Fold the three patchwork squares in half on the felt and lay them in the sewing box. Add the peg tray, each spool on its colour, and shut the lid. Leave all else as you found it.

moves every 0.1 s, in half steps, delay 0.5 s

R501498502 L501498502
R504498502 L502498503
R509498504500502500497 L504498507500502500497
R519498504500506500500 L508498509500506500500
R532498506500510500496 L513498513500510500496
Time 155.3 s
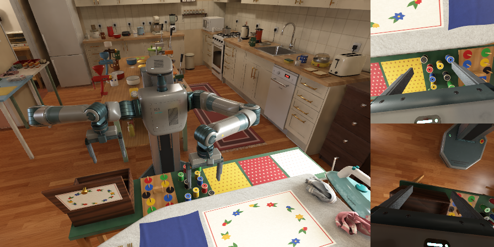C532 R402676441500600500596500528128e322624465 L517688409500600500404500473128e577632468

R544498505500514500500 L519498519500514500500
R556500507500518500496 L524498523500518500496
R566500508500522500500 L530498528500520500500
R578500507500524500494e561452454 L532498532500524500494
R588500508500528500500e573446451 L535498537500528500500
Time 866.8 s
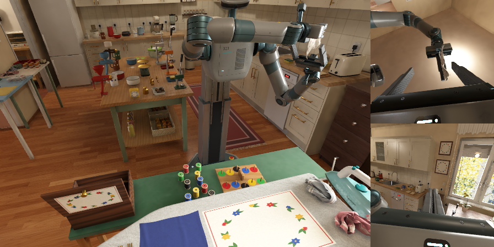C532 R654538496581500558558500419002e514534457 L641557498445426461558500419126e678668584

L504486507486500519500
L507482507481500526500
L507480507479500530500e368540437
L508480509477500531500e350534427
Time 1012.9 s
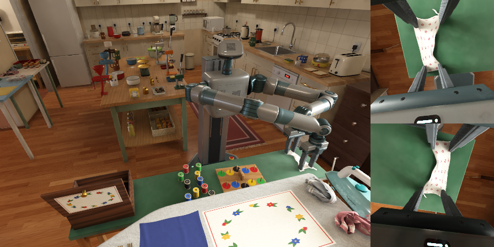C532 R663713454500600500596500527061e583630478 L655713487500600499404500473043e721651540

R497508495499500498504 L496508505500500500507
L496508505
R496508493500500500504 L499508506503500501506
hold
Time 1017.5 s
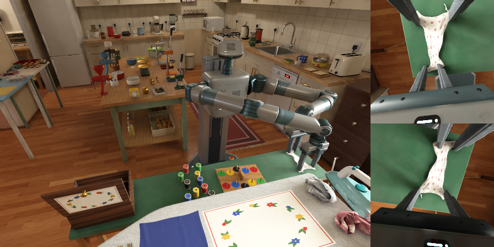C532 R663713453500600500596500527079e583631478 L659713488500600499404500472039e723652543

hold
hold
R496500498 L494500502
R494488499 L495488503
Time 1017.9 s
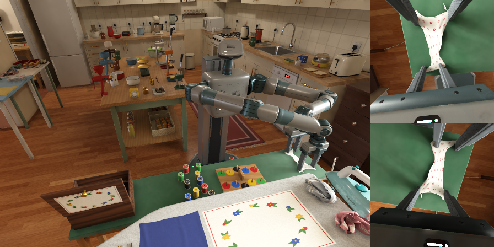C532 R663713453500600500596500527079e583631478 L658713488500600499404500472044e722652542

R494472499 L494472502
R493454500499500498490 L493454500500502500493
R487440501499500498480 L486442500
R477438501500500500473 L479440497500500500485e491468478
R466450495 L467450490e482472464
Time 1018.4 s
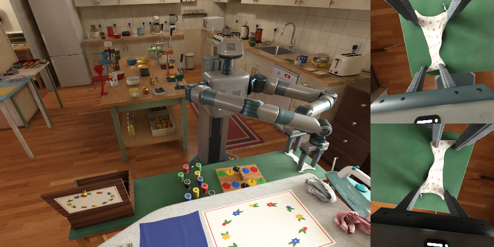C532 R663713453500600500596500527080e583630478 L658713488500600500404500472044e722652542

R459464491500500500486 L460464485
R460480490 L459480488
R465490494 L464490492
R477494498 L476494496
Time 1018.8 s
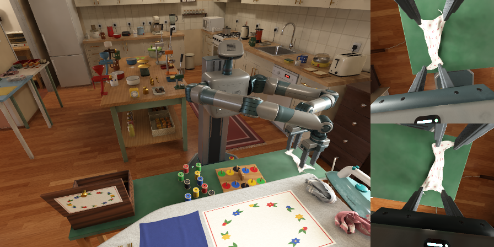C532 R662706452500600500596500527046e581626477 L657706487500600500404500473030e722649541

hold
hold
hold
hold
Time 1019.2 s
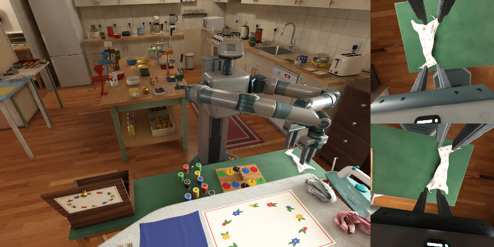C532 R656701451500600500596500527028e575620474 L651701485500600500404500472030e719645535

hold
hold
R497500499
hold
hold
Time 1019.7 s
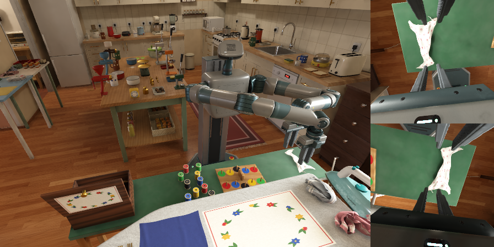C532 R655700450500600500596500527028e572619472 L649700485500600500404500472030e718645532

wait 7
R496502500500504500500 L496502500500506500500
R492506498500510500500 L493508500500510500500
R486514497500518500500 L492516498500518500500
R482520495500522500500 L492522498500522500500
R481524493500522500500 L492526498500522500500
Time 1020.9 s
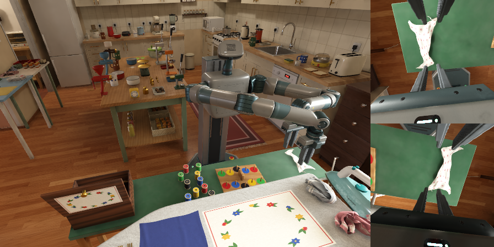C532 R655701450500600500596500527028e572619472 L649700485500600500404500472030e718645532

R484526494500520500500 L493528500500520500500
R491526496 L493528500
R496528500 L496528500
R497530502 L497530502
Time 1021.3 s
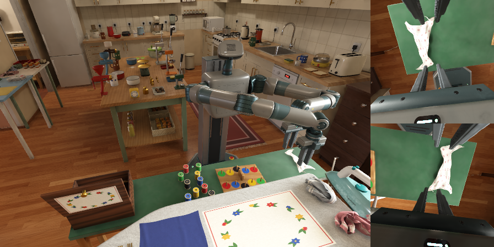C532 R654702450500600500598500521028e572619472 L649702484500600500402500478030e717646532

R497530502e507522500 L498530501
R497526502e508516502 L498526501
R498518501 L498518501
R498510501 L498512501
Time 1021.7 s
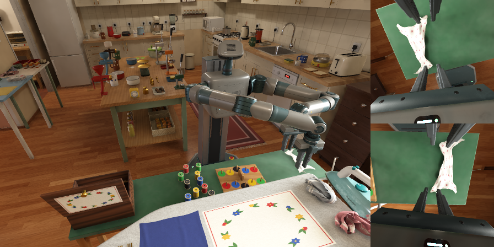C532 R652707448500600500599500511028e570621470 L648707484500600500401500488030e717648531

hold
hold
R497500502500500500496 L498500501499500498494
hold
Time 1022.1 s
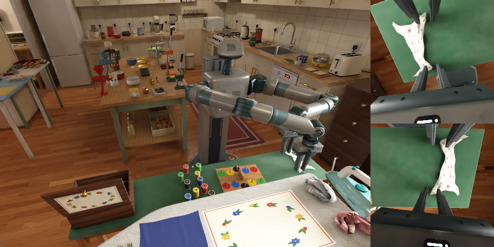C532 R652712448500600500599500511028e571624470 L648712484500600500401500489030e717651532

hold
hold
R497498502500500500494 L497500502500500500494
hold
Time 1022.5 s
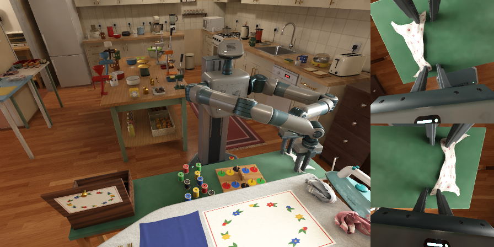C532 R652713448500600500599500511028e571624470 L648713484500600500401500489028e717652532

R497498502500500500495 L497500502500500500495
hold
R498498501500500500496 L497500502500500500496
hold
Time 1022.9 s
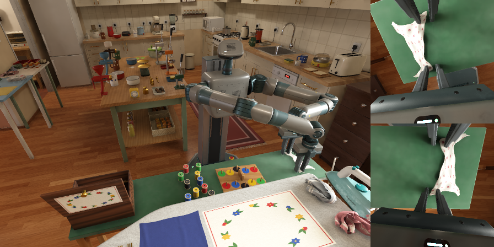C532 R652713448500600500599500511018e571624470 L648713484501600500401501489018e717652532

R498498501500500500497 L497500502501500502497
hold
R497498502499500498505 L498500501500500500505
hold
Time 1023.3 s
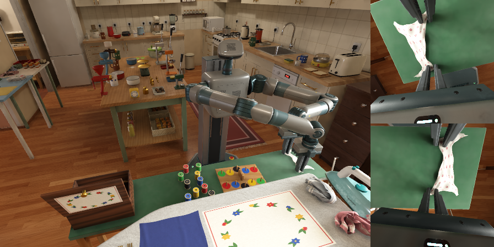C532 R652713449500600500599500511009e571624470 L648713484501600500401501489009e717652532

R496498500500500500497
hold
L498500501500500500495
hold
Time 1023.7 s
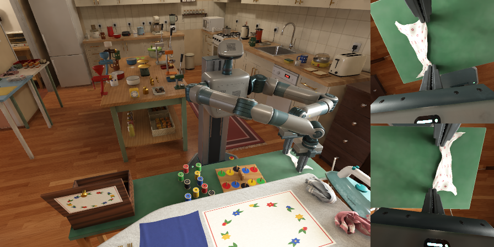C532 R652713448500600500599500511003e571624470 L648713484500600500401500489002e717652532

hold
hold
hold
hold
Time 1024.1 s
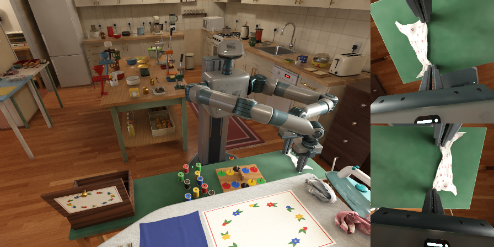C532 R652713448500600500599500511002e571624470 L648713484501600500401501489003e717652532

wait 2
R498492501 L497494502
R498486501 L497488502
R498474501 L498476501
R497466502 L498464501
R497458502 L498456501
R497452502 L497452502
R498446501 L496446500
R498440501 L497440502
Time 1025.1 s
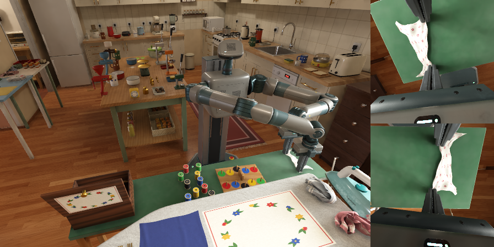C532 R652712448500600500599500511002e571624470 L648712484500600500401500489002e717652532

R498430501 L498432501
R498424504 L498424501
R498422504 L498422501
R497426502 L498426501e498454497
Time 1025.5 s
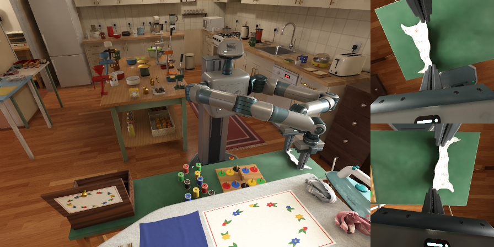C532 R652706448500600500599500511002e570621470 L648706484500600500401500489002e717649531

R497440502 L497440502e500454500
R497454502 L497456502e501462502
R497472502 L497472502e501476502
hold
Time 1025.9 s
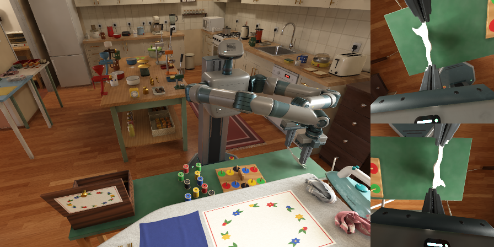C532 R652696448500600500599500511002e570615471 L648696484500600500401500489002e716643530

hold
hold
hold
hold
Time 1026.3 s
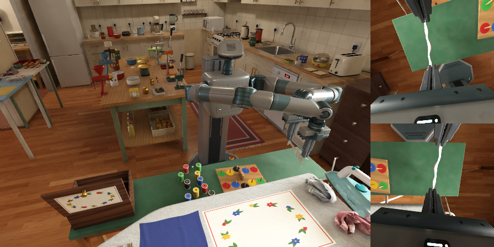C532 R652686448500600500599500511002e570610473 L648686484500600500401500489002e716636530

R491496501499504498500 L496496500500502500500
R486494500499506498500 L492494498500506500500
R475490497502510499500 L486488497500510500500
R463486495502514499500 L481484493500514500500
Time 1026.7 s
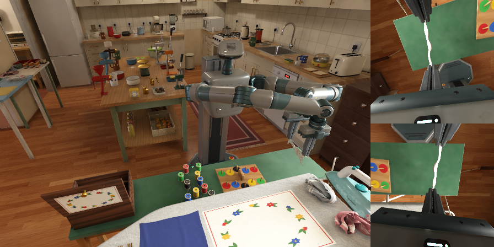C532 R652684448500600500599500511002e570609473 L648684484500600500401500489002e716634530

R452482492502518499500 L477482493500518500500e487486482
R445478492500522500500e455472486 L475480490500522500500e484478482
R442478492500522500500e454470487 L473478491500524500500e484472482
R442476492500524500500 L473476491500524500500e480470480
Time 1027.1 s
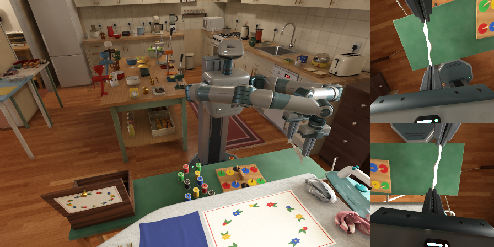C532 R651684448500600499600500510002e569609472 L647684484500600500401500490002e716634530

R444478493500522500500 L472478489500522500500e483476480
R442478492500524500500 L472478489500522500500
R441478493501524502500 L471478488500524500500
R441476493501524502500 L470476486498524501500
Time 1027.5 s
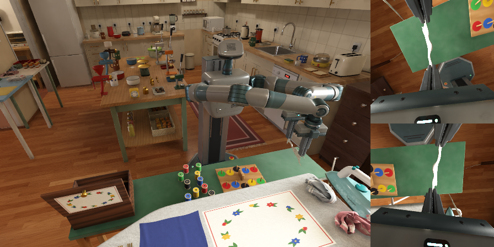C532 R645682447500600500600500501002e562605470 L644682483500600500400500499002e714632527

R439476494501524502500 L470476486498524501500
R439478494500524500500 L470476486500524500500
R440476495500524500500 L470478486499524498500e473474477
R440476495502526499500 L469478484499526498500e473464479
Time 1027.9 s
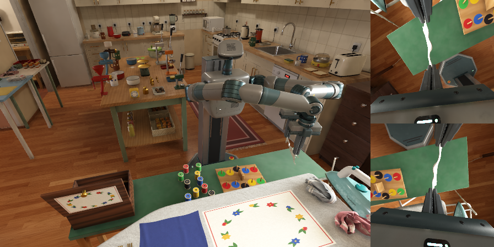C532 R636678445501600500599499488002e553599468 L640678481500600501401500512002e711627524

R441476497502526499500 L469478484499524498500e474464481
R441476497500524500500 L469476484500524500500
R441478497500524500500 L470476483500524500500
R441478497500524500500 L470476483500524500500
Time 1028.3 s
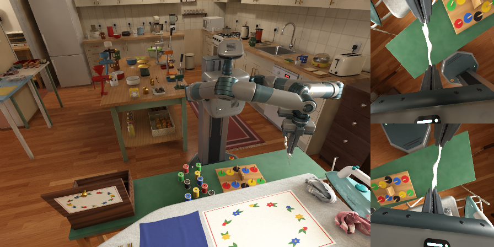C532 R626675444500600500597500474002e544595466 L636675478500600500403500525002e707625520

R443476496500524500500e453478504 L470476483500524500500
R441476497501524502500e454476506 L469476484500524500500
R442476499501524502500 L468476483500524500500
R443476500501524502500 L468476483498524501500e472476482
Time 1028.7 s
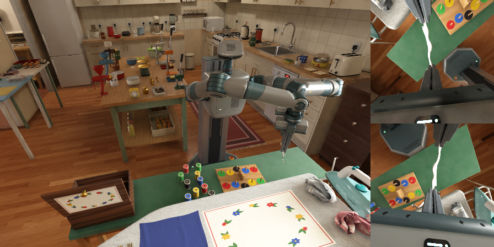C532 R617671443500600500592500461002e535591465 L631671475501600500408501539002e703620516

R445478499500524500500 L468478480498524501500e470466486
R445480499500524500500 L468480480498524501500e470468486
R443482500500524500500 L468482480500524500500
R443484500500524500500 L468484480500526500500
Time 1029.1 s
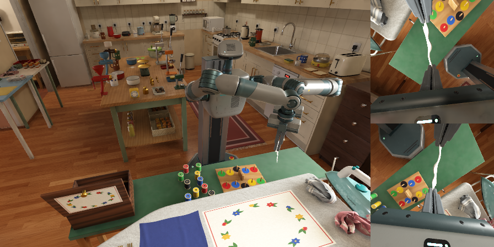C532 R608668442500600500586500449002e526586466 L627668472500600500414500551002e698618513

R445486499500524500500 L468488480500524500500
R446490501500524500500 L468490480500524500500
R447490503500524500500 L467492478499524498500
R447492503500524500500e460488509 L466492479499524498500
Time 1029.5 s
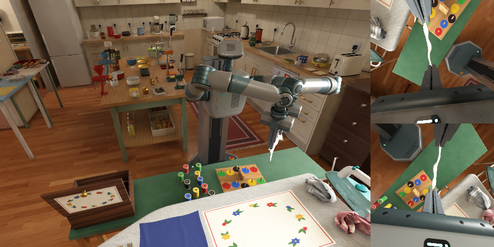C532 R599664441500600500578500438002e518583467 L622664469500600500422500562002e694613510

R447494503500526500500e461488510 L464494478498524501500
R447498503501526502500e461490510 L464496478498526501500
R447498503501526502500e460494509 L466498476498526501500
R448500504501524502500e460496509 L464498478500526500500
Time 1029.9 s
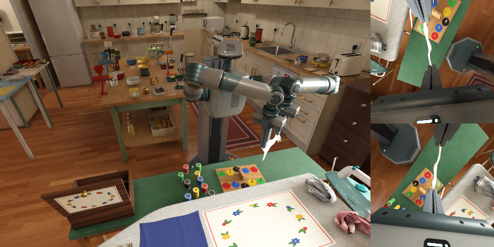C532 R590662441500600500569500428002e510580469 L617662465500600500431500572002e689612506

R450498503500524500500e459496510 L464498478500524500500
R453498504500522500500e461496510 L464500478500524500500
R453498504500524500500e463496509 L467500478498522501500
R456498505500524500500e466496510 L467500478498522501500
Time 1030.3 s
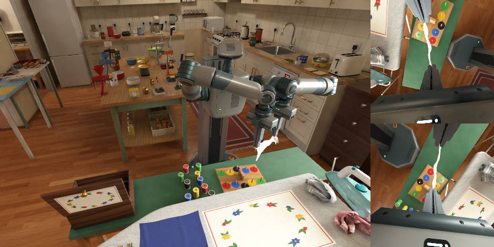C532 R582662441500600500558500419002e503578471 L611662461500600500441500581002e683612502

R456498505500524500500e464496511 L467498478498522501500
R456498505500522500500 L464498478499524498500
R457498503500522500500 L466498479499522498500e459494484
R461498506500520500500e466510503 L469498482500520500500e464488488
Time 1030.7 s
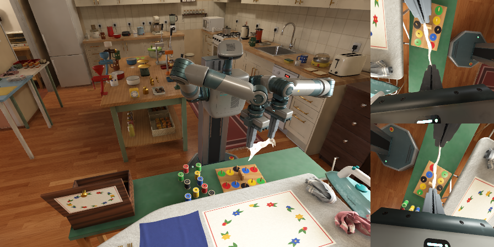C532 R573662441500600500546500411002e496576473 L605662457500600500454500589002e677612499

R470498505501516502500e471518495 L477498486500516500500e472482494
R479498504501512502500e477522491 L484498489498512501500e479482497
Re487516491 L491498494
hold
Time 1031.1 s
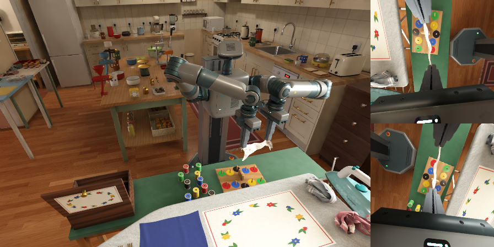C532 R566662441500600500534500406002e489575475 L600662453500600500465500594002e671613495

hold
hold
hold
hold
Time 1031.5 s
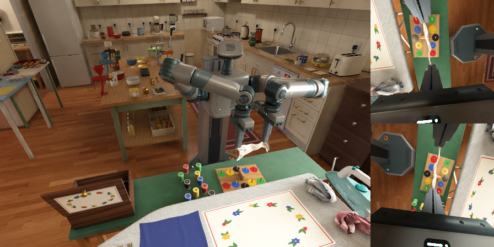C532 R560662441500600500525500403002e484577475 L595662450501600500475500597002e666610494

R502498503 L502498503
R503498505 L503498505
hold
hold
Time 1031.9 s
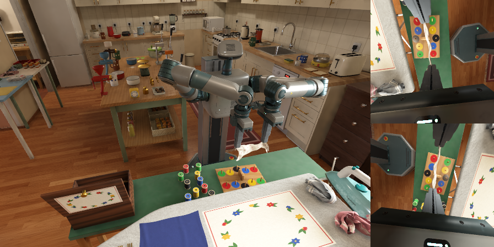C532 R560662441500600500524500403002e483578475 L595662450500600500476500597002e666609494

hold
R501498502499500498500
hold
hold
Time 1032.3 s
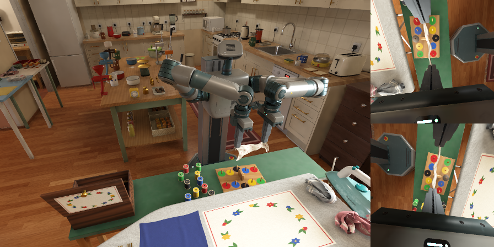C532 R560662442500600501524501403002e483577475 L595662450500600500476500597002e666609494

R500488504 L500490504
R500478507 L500480507
R499468510 L499470510
R500468512 L498468511
